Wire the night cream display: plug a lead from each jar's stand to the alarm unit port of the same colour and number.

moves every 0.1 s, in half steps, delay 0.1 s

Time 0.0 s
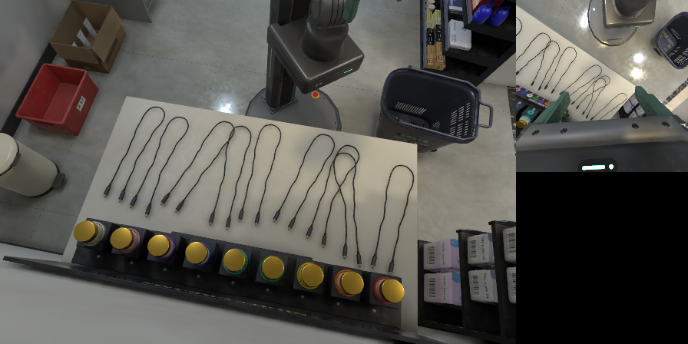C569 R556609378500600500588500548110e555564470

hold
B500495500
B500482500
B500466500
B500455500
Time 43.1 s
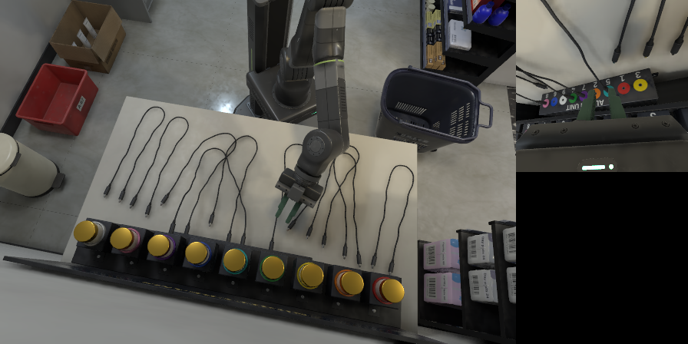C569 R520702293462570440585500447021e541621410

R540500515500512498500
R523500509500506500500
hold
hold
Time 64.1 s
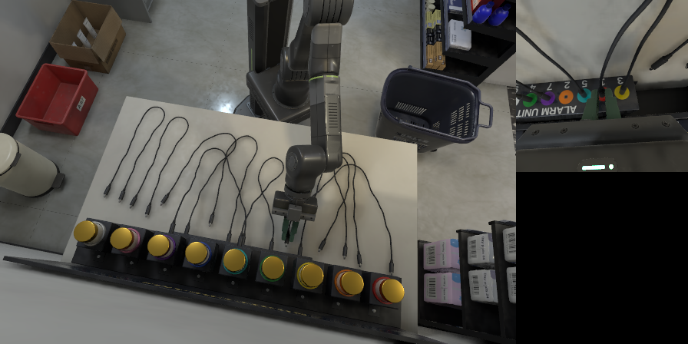C569 R522708279488571430599500483010e539624401

hold
hold
R499506494
R498514486
R496512482498500502500
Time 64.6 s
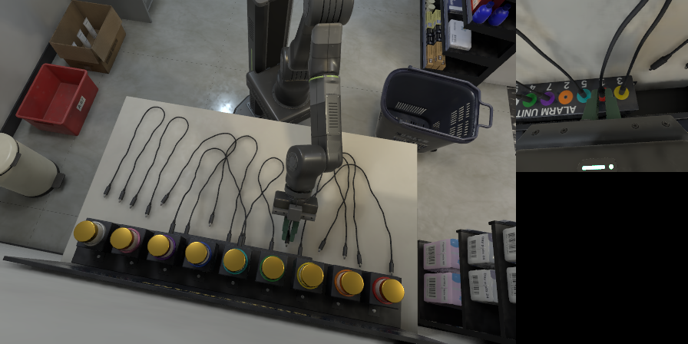C569 R522708279488571430599500483010e539625401

R496502484
R498496484
R498498482
R496500480
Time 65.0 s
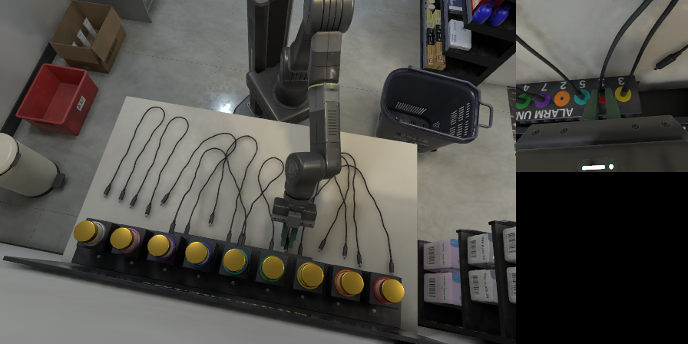C569 R521710275487570430599500483011e539626397

R495500478
R495500478
R498500482
R499498490
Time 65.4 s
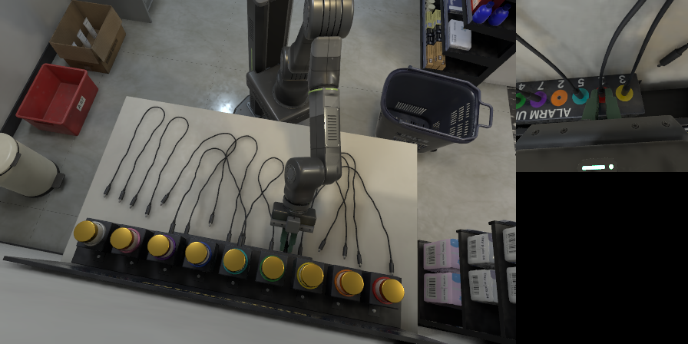C569 R521710272488571431598501483011e539628394

R502496500496498500500
R502496502
hold
R500496502
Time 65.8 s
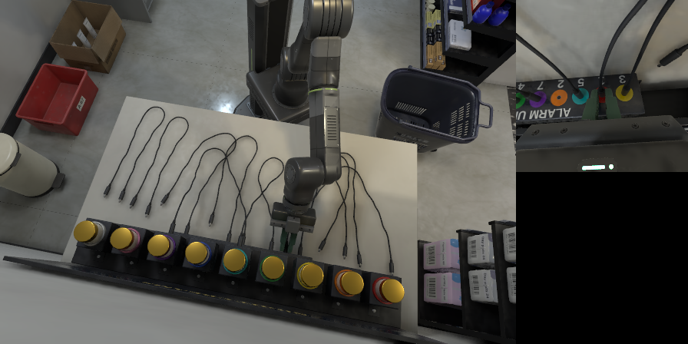C569 R521710272488571431599500483011e539627395

hold
R500496502498500500510
hold
hold
hold
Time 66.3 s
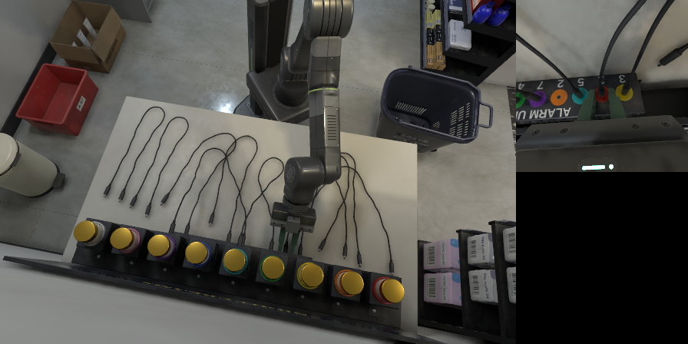C569 R521710272488571430599500483021e539627395

R502496504
R506484513500506500500
R513470525500512500500
R538462534498518498500
R563466535498526498500
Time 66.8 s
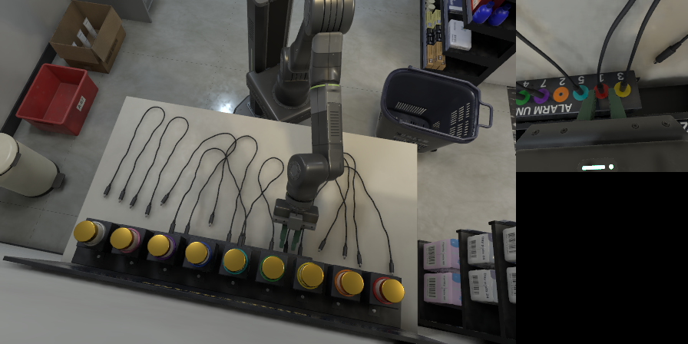C569 R522707275485570431598500479021e540626398

R584478528500528500500
R593494519500526500500
R586500512500522500500
R574502509500518500500
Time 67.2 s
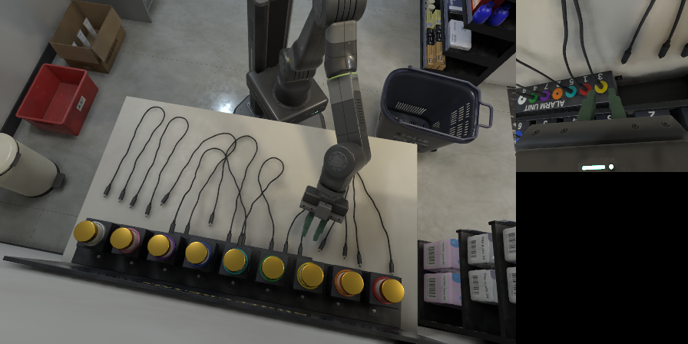C569 R538702281472570434592500461021e546625402

R553502508500514498500
R533500506500508498500
R515498504
hold
